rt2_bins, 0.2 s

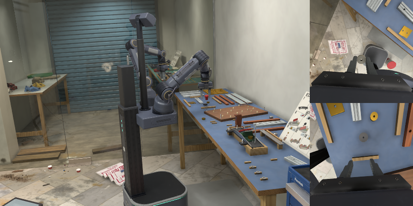R 485 -40 951, 0 -1 -100, 96 -29 0, 51. L 300 395 1073, 1 1 -100, 24 -97 0, 26. Base. Camera -734 -2073 1499, 35 91 -24, 93 -37 -6

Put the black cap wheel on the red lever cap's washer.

0 143 158 115 128 128 130 136 128 128 128 128 128 128 255 128 128 128
